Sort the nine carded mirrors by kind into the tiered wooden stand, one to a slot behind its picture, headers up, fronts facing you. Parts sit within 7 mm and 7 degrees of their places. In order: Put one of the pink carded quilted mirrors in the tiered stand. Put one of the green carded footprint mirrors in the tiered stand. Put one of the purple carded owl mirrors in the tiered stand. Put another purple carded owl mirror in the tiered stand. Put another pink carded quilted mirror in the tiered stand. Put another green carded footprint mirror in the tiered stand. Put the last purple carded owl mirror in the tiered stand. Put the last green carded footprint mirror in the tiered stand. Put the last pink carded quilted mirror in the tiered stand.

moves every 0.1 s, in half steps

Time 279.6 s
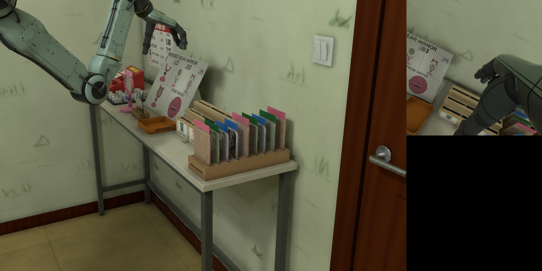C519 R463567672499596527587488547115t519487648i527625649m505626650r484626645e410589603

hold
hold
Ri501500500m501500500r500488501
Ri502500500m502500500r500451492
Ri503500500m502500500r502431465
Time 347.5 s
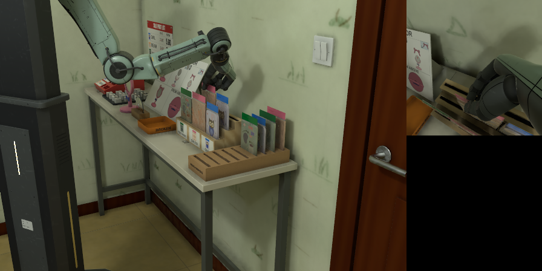C519 R506606676450579535576521562000t520538649i527552640m506552637r487549580e431578629

R500504500
hold
hold
Rt498496499i501507504m499509506
Rt497485499i501510505m499511507
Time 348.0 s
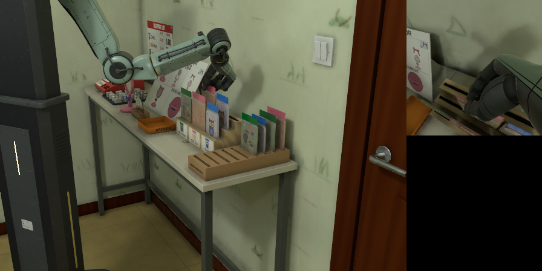C519 R506606676450579535576521562000t520538649i527552640m506553637r487549580e431578629

Rt498485500i500512506m499511507
Rt498481500m500506505
Rt499495500i500501502m500502503
Rt500502500i500499501m500501503
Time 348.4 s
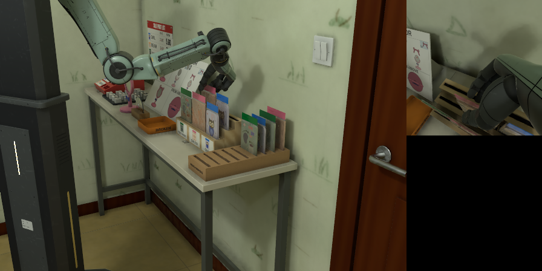C519 R506606676450579535576521562026t517519649i527564647m506565646r487549580e431578629

Rt500506500i500499501m500501503
Rt500505500i500502502m500502503
hold
Ri500503502
Ri500502501
hold
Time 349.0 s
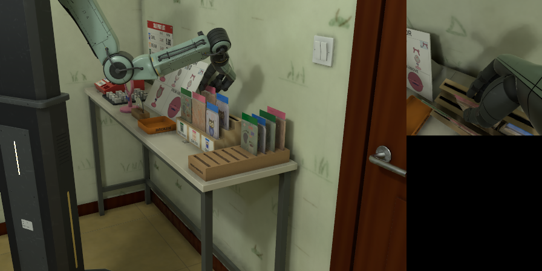C519 R506606676450579535576521562021t517526649i527567650m505567650r487549580e431578629

R500496500t503511500i503509500m503509500
R498476496
R500454490t502508500
R512452486496500504500
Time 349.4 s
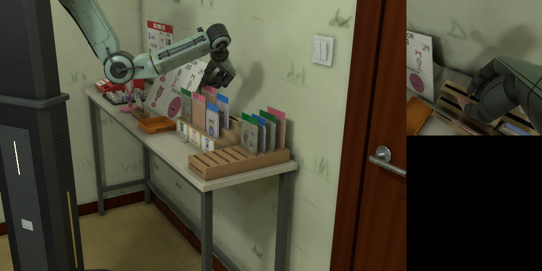C519 R506601675450579535576521562020t519536649i530575650m508575650r487549580e432577629

R530462485490500508500
R556486483478500512500
R574512479466498515500
R573528471452494509500
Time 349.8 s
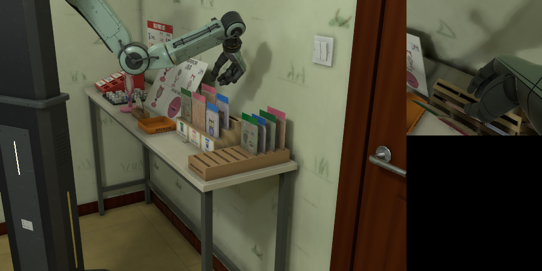C519 R517598670443579523573536557020t519536649i530575650m508576650r487549580e447569631

R565534463440490499500
R549526457436486489500
R533516453436480481500
R525512448438478473500
